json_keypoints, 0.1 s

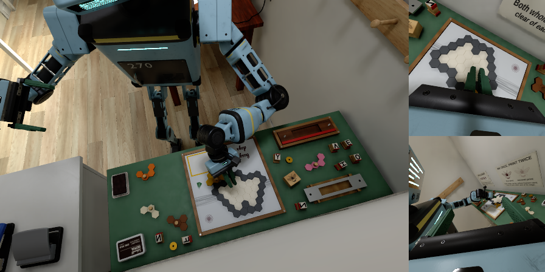R 396 -236 381, 17 98 -7, 91 -18 -38, 110. L 533 296 77, 53 34 -78, 53 -85 0, 7. Base. Camera 727 242 847, -45 -5 -89, -1 100 -6
{"right": {"points": [376.1, -354.1, 389.8, 337.1, -224.3, 406.2, 454.9, -247.7, 356.5]}, "left": {"points": [469.5, 255.1, 170.2, 540.7, 284.3, 77.0, 526.1, 307.3, 77.1]}, "base": [0.0, 0.0, 0.000]}

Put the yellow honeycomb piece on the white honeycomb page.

{"right": {"points": [376.2, -354.1, 389.7, 337.2, -224.3, 406.2, 455.1, -247.7, 356.5]}, "left": {"points": [465.7, 255.5, 169.2, 543.1, 273.0, 76.0, 518.8, 314.7, 76.2]}}
